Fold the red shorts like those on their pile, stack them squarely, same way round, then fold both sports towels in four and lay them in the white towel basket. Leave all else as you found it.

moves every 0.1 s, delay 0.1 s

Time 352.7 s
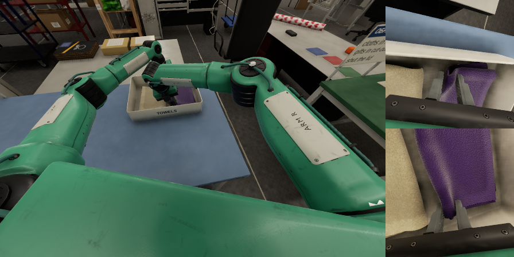C555 R477626380525595521595472513022e540551321 L468626425527596508594472517024e407575338 E510555

R496498498499499505511 L495498498499500505511
R496498498500499504500 L495498497500500505500
R495498497500499504508 L496498497500500504508
R495498497499500504500 L494498497499499504500
R495497497499500505500 L495497498499499505500
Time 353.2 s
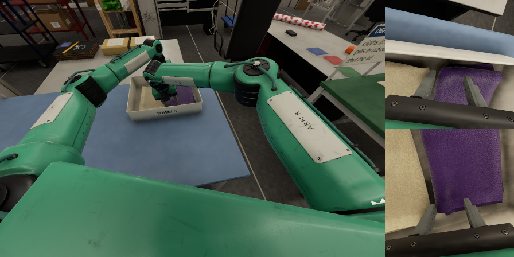C555 R474626379517596521597480515054e543551322 L465626424520598507596479517054e408573338 E510555

R494495498499499505500 L494495498499500505500
R494492498499499505500 L494492497499500505500
R494489497499499505500 L493489497499500505500
R496488497499499505500 L495487497499500505500
R498486498500499504500 L498485498499500504500
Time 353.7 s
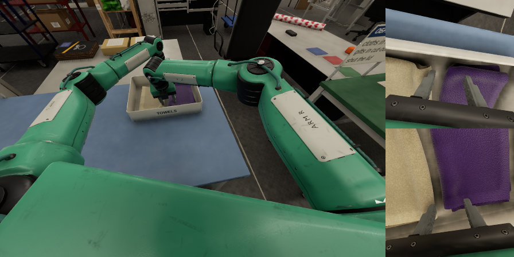C555 R470623379508598519598489516054e545551322 L462623424511599506598488518054e409570339 E510555

R500484499500499504500 L501484498500500504500
R502482499500499503500 L502483499500500503500
R504481500499500503500 L504481499499500503500e511487505
R505479500499500503500 L506478500499500503500
R507477500499500503500 L507476500500500503500
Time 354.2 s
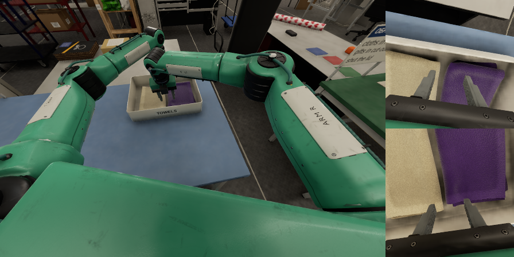C555 R470615379502598518598495518054e549548323 L462615424505600504598494518054e411565340 E510555

R510474500500499503500 L509474500500500503500
R510475500500499503500 L510475500499500503500
R507483500 L507483499
L502493498500500501500
hold
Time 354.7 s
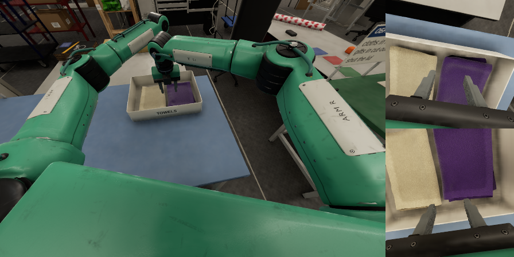C555 R474604380496598517598500519054e555542323 L465604424500600503598499518054e416559343 E510555

L500499499
hold
hold
R502499499 L502498499
R502499499 L502498499
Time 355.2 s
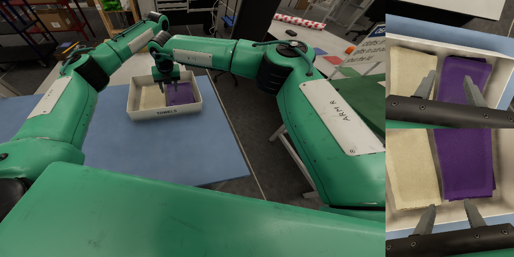C555 R474604379497598517598500519054e555542323 L465604424500600503598500518054e416559343 E510555

hold
L501499498
hold
hold
R504496496499500500505 L496495496500500500504
R507494495499500500509 L491491492500500500509
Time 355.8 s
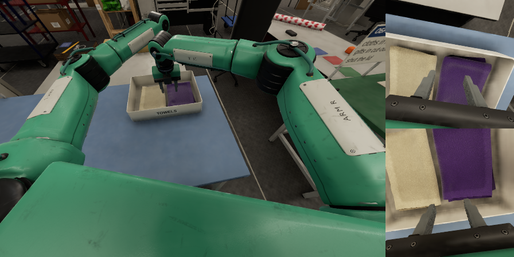C555 R474604380497598517598500519054e556542323 L466604424500600504598500518054e417559343 E510555

R508492494 L487489490
R507491493499500500505 L486489490500500500504
R508490493 L486488490
R510490493499500500504 L485487489500499500505
R512490492e511492499 L483487487
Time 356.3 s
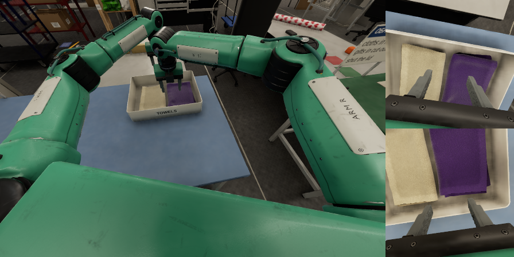C555 R478600377497599515598500519068e560540323 L459599421500600504598499518067e409558340 E510555

R512490491499500500505 L482486486500500501504
R513489490 L480486485
R515488490498500500504 L478486484500500500505
R517488489 L475487483
R517489488498500499504 L474488481500500500504e475493488
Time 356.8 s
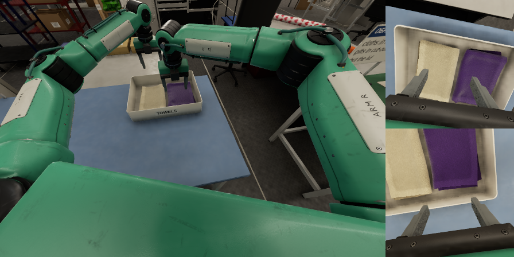C555 R484595373497599514598500519081e568535322 L449593414499600504598500519081e397557336 E510555

R519490487498500499500 L473489479
R521490487498500500505 L473489477499500500505
R522489487498500500500 L473490474
R523489486498500500504 L473491472499500501504
R524490485498500499500 L473492469
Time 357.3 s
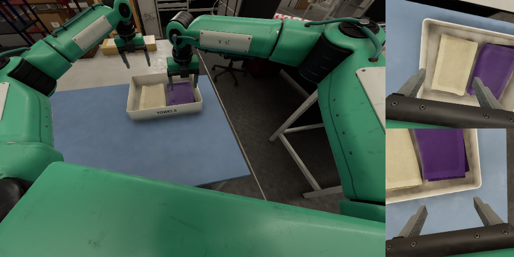C555 R494589367497599510598501519090e578532320 L434587403500600503598500519090e382554327 E510555

R525490485498500499505 L474491466499500500505
R525490485498500500500 L476492463
R526490485498500500504 L477492461499500500504
R526491485498500499500 L479492460e474497471
R525492485498500499505 L480493460499500500504
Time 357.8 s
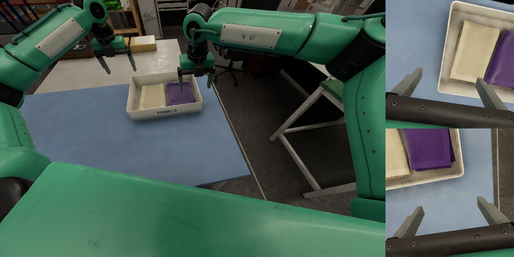C555 R507585360498600507598501519103e592529317 L421583386499600502598500518103e366555312 E510555

R525493485498500500500 L481494459
R524494486498500500500 L483495460499500500503
R524494488 L485495460
R522494488498500499500e517496491 L487495461
R521495488e516496491 L489496463
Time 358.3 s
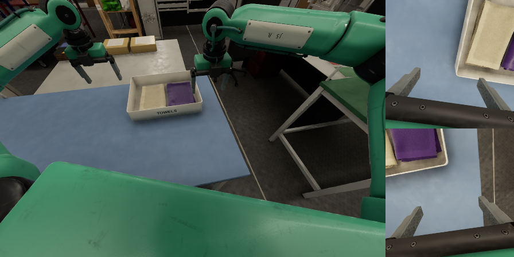C555 R519582353499600504598501519108e604528312 L411581365499600502598500518110e354554295 E510555

R520496489e515498492 L490497466
R519498490498500500500 L492498468499500500500
R517498491 L493498470
R515498492 L494498473
R514498492 L494498474
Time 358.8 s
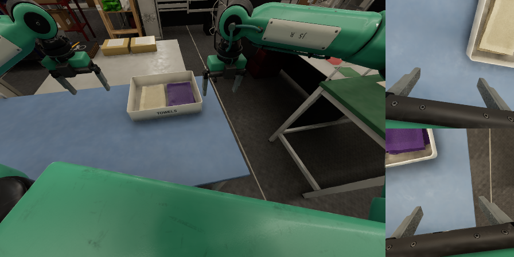C555 R529581348499600501598501519108e613528308 L405581348499600501598500518110e347553280 E510555

R513498492499500500500 L495498476
R513499493 L496498478499500500500
R512500494 L496498480
R510500494499500499500 L497499482
R506499496 L498499488
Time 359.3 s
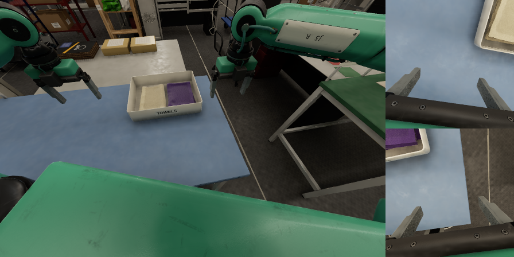C555 R535580345499600501598501519108e619528304 L402580338500600500598500518110e343552269 E510555

hold
R501499499
hold
hold
L501499498
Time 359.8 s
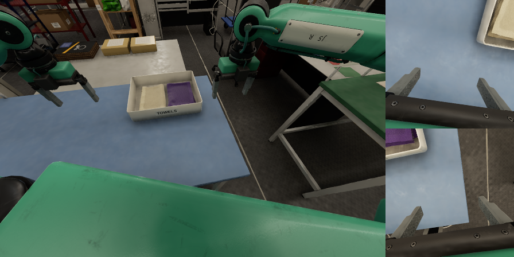C555 R536580344500600500598500519108e619528304 L401580334500600500598500518110e343552266 E510555

L500499498
R500499498
hold
hold
hold
E508496
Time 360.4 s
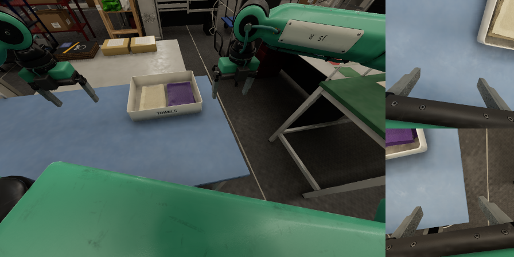C555 R536580344500600500598500519108e619528304 L401580334500600500598500518110e343552266 E510555

E531485
E564468
E596452
E616442
E618441
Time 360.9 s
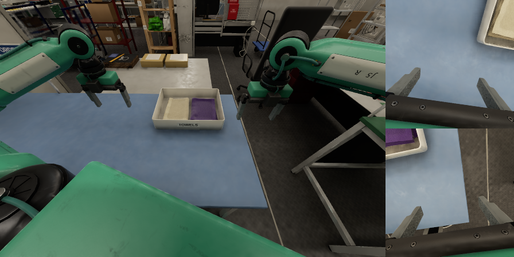C548 R565583329500600500600500492108e634531268 L432583355500600500600500492110e357555304 E525547

E600450
E567467
hold
hold
hold
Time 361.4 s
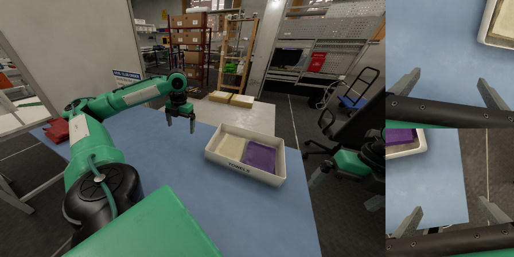C536 R600587292500600500588500452108e638535208 L489587370500600500588500452110e400559354 E550535

hold
hold
hold
hold
hold
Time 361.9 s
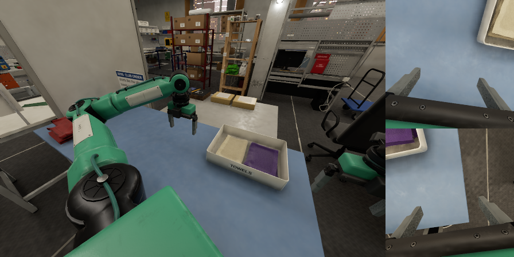C535 R600587291500600500587500451108e638535207 L490587370500600500587500451110e402559355 E550535

hold
hold
hold
hold
hold
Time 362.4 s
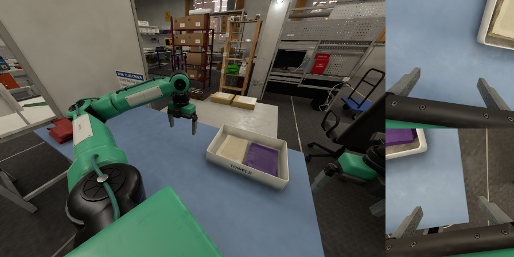C535 R600587291500600500587500451108e638535207 L490587370500600500587500451110e402559355 E550535

done
